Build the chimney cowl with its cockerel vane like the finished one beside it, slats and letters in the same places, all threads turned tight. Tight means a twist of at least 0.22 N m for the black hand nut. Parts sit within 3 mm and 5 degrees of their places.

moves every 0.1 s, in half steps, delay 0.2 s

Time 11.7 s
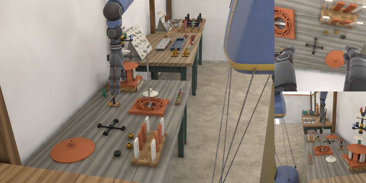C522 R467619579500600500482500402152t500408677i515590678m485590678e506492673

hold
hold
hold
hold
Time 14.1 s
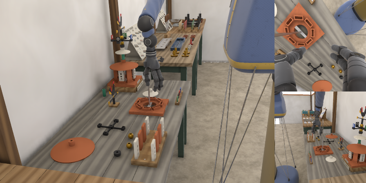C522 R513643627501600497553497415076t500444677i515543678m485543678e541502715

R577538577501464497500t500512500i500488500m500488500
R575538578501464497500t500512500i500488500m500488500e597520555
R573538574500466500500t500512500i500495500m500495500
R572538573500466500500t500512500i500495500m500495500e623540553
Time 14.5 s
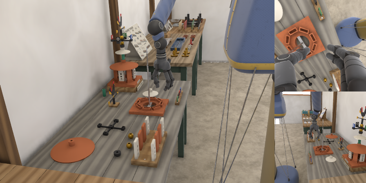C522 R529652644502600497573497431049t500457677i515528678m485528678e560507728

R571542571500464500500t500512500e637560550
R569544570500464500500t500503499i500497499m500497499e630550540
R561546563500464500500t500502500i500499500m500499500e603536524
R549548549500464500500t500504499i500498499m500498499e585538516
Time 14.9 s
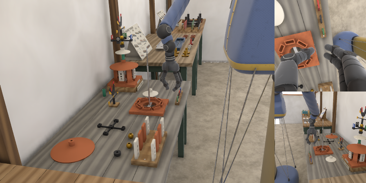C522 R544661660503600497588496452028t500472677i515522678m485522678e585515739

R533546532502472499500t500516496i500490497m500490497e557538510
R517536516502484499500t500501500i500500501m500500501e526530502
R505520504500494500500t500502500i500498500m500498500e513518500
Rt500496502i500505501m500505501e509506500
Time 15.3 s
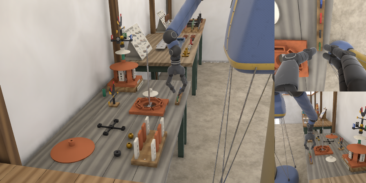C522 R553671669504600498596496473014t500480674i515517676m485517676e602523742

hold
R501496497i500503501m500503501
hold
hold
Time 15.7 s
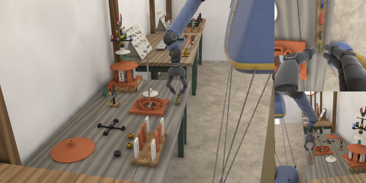C522 R553673670504600498596496474021t500477676i515521677m485521677e603525742

R501496497
R502494495
hold
hold
hold
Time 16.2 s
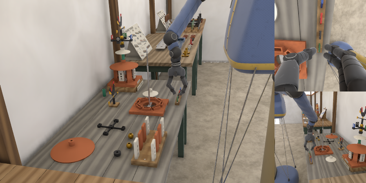C522 R553673669504600498596496474022t500477676i515522678m485522678e603525742

R501506497
R501518497
R498532496
R498540496502500499500
R499536494
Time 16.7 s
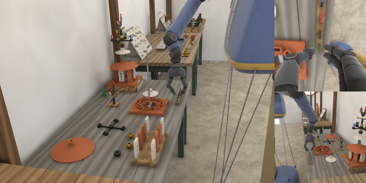C522 R553675669504600498596496474022t500477676i515522678m485522678e602526742

R500524496
R503510496
hold
hold
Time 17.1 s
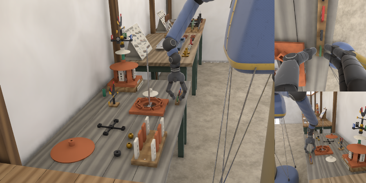C522 R552682669505600499596495474022t500477676i515522678m485522678e597530741

hold
Rt500504500i500495500m500495500
hold
Rt500505500i500494500m500494500
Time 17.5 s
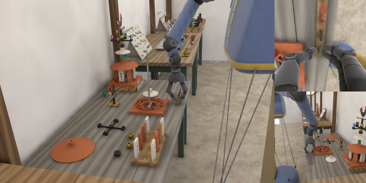C522 R553683669505600499596495474022t500477676i515521678m485521678e598530741

Rt500504500i500494500m500494500
Rt500504500i500494500m500494500
Rt500504500i500494500m500494500
Rt500504501i500494500m500494500
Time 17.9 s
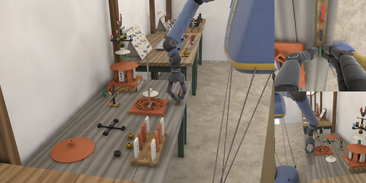C522 R553683669505600499596495474009t500483676i515514678m485514678e598530741

Rt500502500
Rt500503498i500497498m500497498
Rt500507496i500495497m500495497
Rt500510495i500494496m500493496
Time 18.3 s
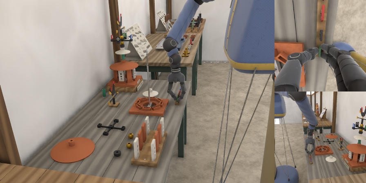C522 R553683669505600499596495474003t500485677i515510679m485510679e598530741

hold
Ri500493497
hold
hold
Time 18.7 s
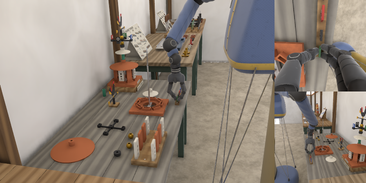C522 R553683669505600499596495474001t500486676i515510678m485510678e598530741

R499482498
R498466496
R491450487e502478504
R480442475e484478499
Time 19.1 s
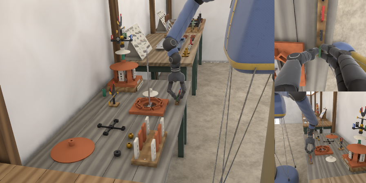C522 R552681669505600499596495474001t500486676i515510678m485510678e598529741

R454448452500502500500e449488489
R435460433e415500477
R424472420e394508466
R420480418e390512459
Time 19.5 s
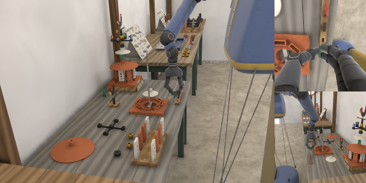C522 R546670662504600498596496473001t500486676i515510678m485510678e594526740

R417484420e389508452
R417486424
R415490425500502500500
R413492430
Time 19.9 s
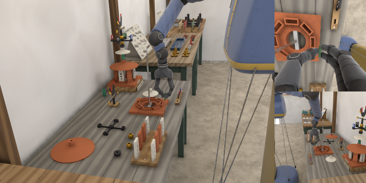C522 R528667646505600499596495473001t500486676i515510678m485510678e570527732

R408494433
R404496438501500502500e417504442
R403498445e424502443
R400496451e432502443
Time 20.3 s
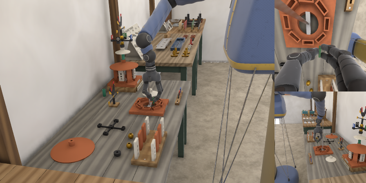C522 R509666631505600498596495472001t500486676i515510678m485510678e550529719

R395498456501502502500e435504442
R396498458e440506441
R397500459e440504439
R395500460e445506439
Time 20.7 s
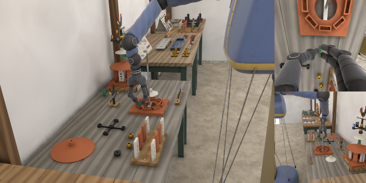C522 R487666622505600499596495471001t500486676i515510678m485510678e533530706

R394500461e444506432
R394500463e448506432
R395502465499502503500e448508428
R395504465
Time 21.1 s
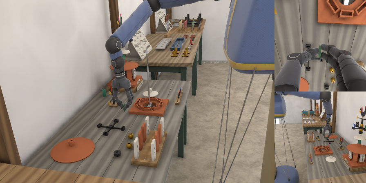C522 R465667613505600499596495471001t500486676i515510678m485510678e520531692

R394508463
R400514465
R413526469
R433534476502502504500
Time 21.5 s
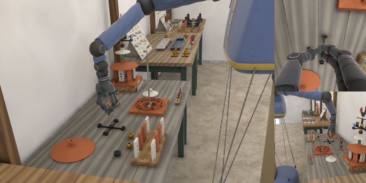C522 R442669606505600498595494471001t500486676i515510678m485510678e510532675

R464536487
R491532496
R503518501
R502504499
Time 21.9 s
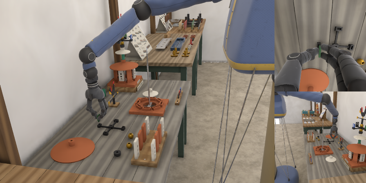C522 R430676602505600498595495470001t500486676i515510678m485510678e503538661

hold
hold
hold
hold
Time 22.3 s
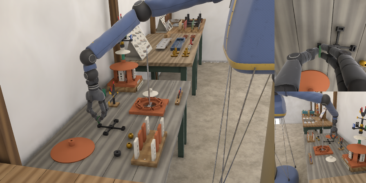C522 R430678602504600498595496470001t500486676i515510678m485510678e503539660

R504496500
hold
hold
hold
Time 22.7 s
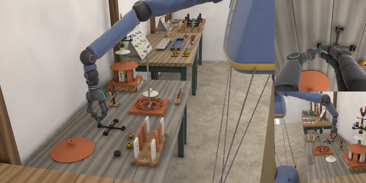C522 R431678602504600499595496470001t500486676i515510678m485510678e504539660

R502500499
R500504500500498500500
R498508501502496499500
R499508498
R501508497
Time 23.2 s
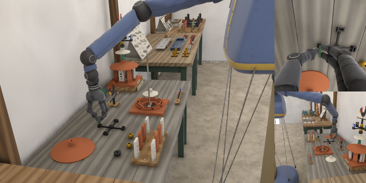C522 R430679603504600498595496470001t500486676i515510678m485510678e504540660

R502508499500500500500
R502506499
R502506499
R502506499
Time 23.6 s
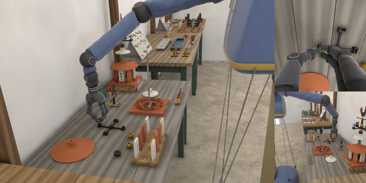C522 R430681603505600499596495471001t500486676i515510678m485510678e503541659

R502506499
R501504497
hold
hold
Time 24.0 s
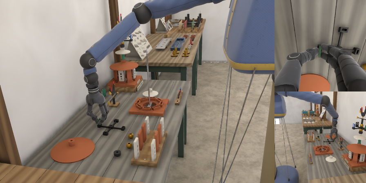C522 R430683603505600499596495471001t500486676i515510678m485510678e503542658

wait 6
Rt500505498i500496499m500496499
Rt500501500i500499500m500499500
Rt500499500i500501500m500501500
R504494498t500497500i500503500m500503500
R504482498t500496500i500504500m500504500
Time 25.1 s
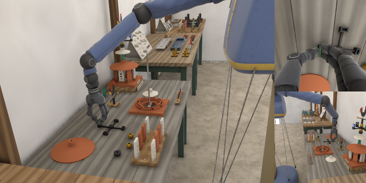C522 R430683603505600499596495471003t500485676i515511678m485510678e503542658

R502468499t500493500i500509500m500509500
R507448501i500508500m500509500
R520436503i500506500
R549440512i500503500
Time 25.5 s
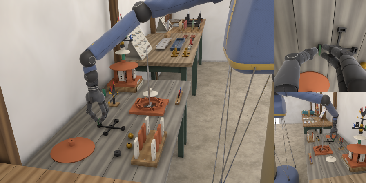C522 R430679603504600499596496471015t500479676i515517678m485516678e503541659

R579456521
R600474531
R605484532e548490581
R610490532e550494578
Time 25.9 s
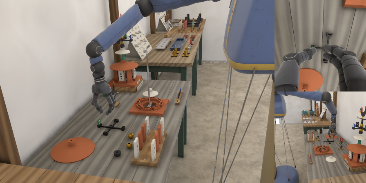C522 R442668606504600499596496471021t500477676i515521678m485521678e508534672

R609492531e549494571
R610496532499498498500
R610498532
R611498534
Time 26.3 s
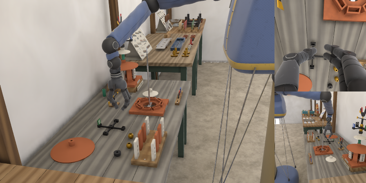C522 R464666614503600499596497472022t500477676i515521678m485521678e518531689

R609496535
R607496536e562498562
R606498539e562494558
R604498542
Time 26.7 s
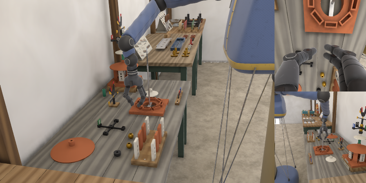C522 R487666621503600499596497472022t500477676i515521678m485521678e531531704

R601498546
R601500550
R598498557
R592498562499498498500e593488560
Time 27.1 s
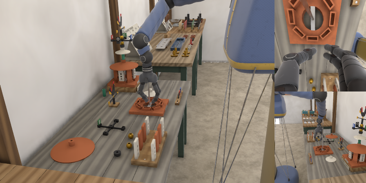C522 R509666631503600499596496472022t500477676i515521678m485521678e546530716

R587498570
R581498577
R575498582
R568498591
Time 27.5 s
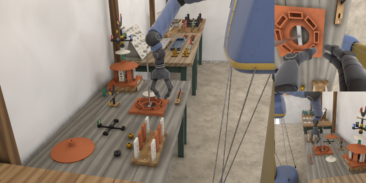C522 R528666645504600498596496473022t500477676i515521678m485521678e565529729

R563498593e617476542
R559498593e613474533
R555500595e618476530
R556502597e616480522
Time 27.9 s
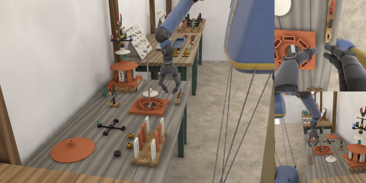C522 R543666667504600498596496473022t500477676i515521678m485521678e596523741

R554502598
R551502597
R551508597
R549516592
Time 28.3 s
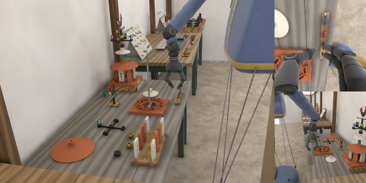C522 R553667686504600498596496473022t500477676i515521678m485521678e614520745

R544526583502498499500
R529544555
R516558526
R506552506
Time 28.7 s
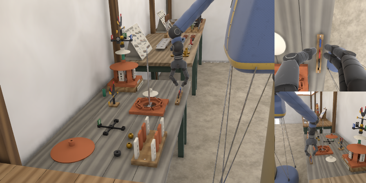C522 R563674705505600498596495474022t500477676i515521678m485521678e632518745

R503538501e475510500
R502516499e487502500
hold
hold
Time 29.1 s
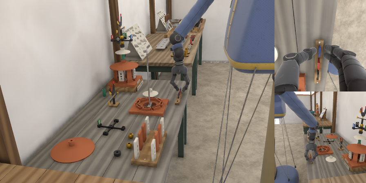C522 R563683707505600499596495474022t500477676i515521678m485521678e628520745

hold
hold
hold
R498498496
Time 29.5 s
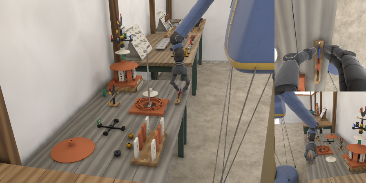C522 R563683707504600499596495474022t500477676i515521678m485521678e628520745

hold
hold
hold
Rt500504500i500495500m500495500
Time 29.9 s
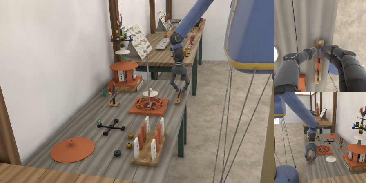C522 R563683707505600499596495474022t500477676i515521678m485521678e627520745

hold
R499496498i500495500m500495500
Rt500504501i500495500m500495500
Ri500495500m500495500
Rt500504500i500495500m500495500
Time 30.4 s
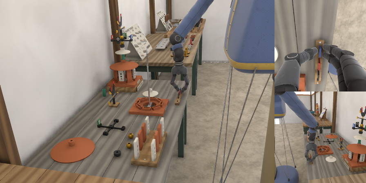C522 R563683707505600499596495474012t500481676i515516678m485516678e627520745

Rt500506500i500495500m500495500
Ri500495500m500495500
Rt500501499i500499499m500499499
Rt500504497i500496498m500496498
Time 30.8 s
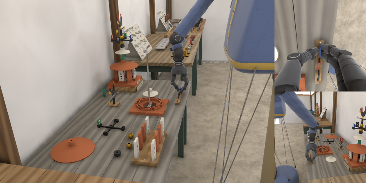C522 R563683707505600499596495474003t500486677i515511679m485511679e627520745

Rt500508496i500494497m500494497
Rt500510496i500493497m500493497
Ri500493497m500493497
hold
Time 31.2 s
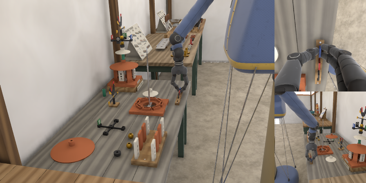C522 R563683707505600499596495474002t500486676i515510678m485511678e627520745

hold
hold
hold
R504496498
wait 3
R501484497
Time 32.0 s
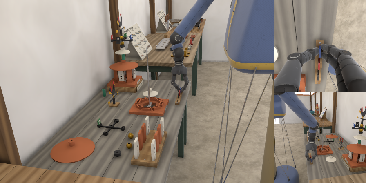C522 R563683707505600499596495474001t500486676i515510678m485510678e627520745

R499466498500502500500
R489448497500508500500
R476442493500516500500
R446448483500528500500
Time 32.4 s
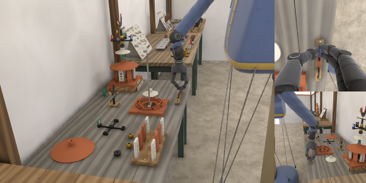C522 R562677707504600499596495472001t500487676i515510678m485510678e630519746

R419462475500534500500
R401476467500536500500e410504496
R394484461502536499500e396510492
R394488459502534499500e397510489
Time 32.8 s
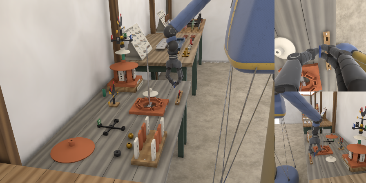C522 R550669703504600497589496454001t500487676i515510678m485510678e626518745

R395490456500532500500
R397492455500530500500
R399494454500530500500
R397496451501530502500
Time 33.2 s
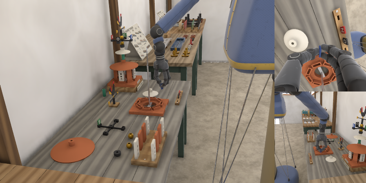C522 R527667695504600497574495433001t500487676i515510678m485510678e604520743

R398496448501530502500e401516467
R401496446503530501500e402512464
R404496442501530502500e407514461
R410496432501530502500
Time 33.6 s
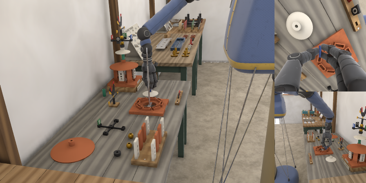C522 R505667684503600496558495419001t500487676i515510678m485510678e583524737

R414496423501532502500
R424496416501532502500
R431498412501530502500
R437498407500530500500e422522446
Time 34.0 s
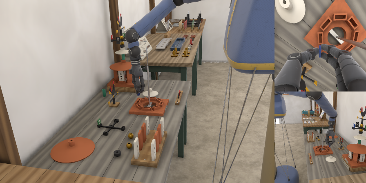C522 R486667670502600496538495407001t500487676i515510678m485510678e563527728

R440498403500530500500e422520442
R443498401501530502500e428524441
R447500399501530502500e431526439
R448502398501530502500
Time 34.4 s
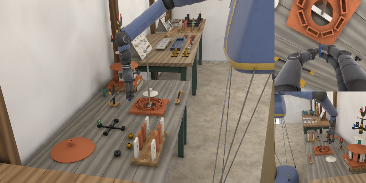C522 R472667650502600495516495401001t500487676i515510678m485510678e547531717

R448504398501532502500
R451510399498534501500
R452514405498536501500e445534430
R462524423501534502500
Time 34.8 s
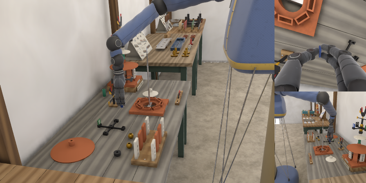C522 R461669629500600496493496400001t500487676i515510678m485510678e532537703

R473530444501528502500
R489534470501518502500
R499530489
R502516499
